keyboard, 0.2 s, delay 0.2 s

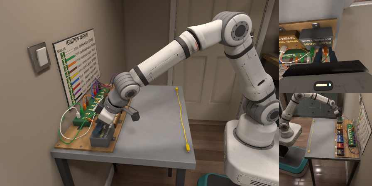R -176 423 537, -56 82 8, -13 1 -99, 22. Base. Camera 1350, -2 46 89, 100 4 0

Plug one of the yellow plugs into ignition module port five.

> d21 r28 s3 k4 e3 l3
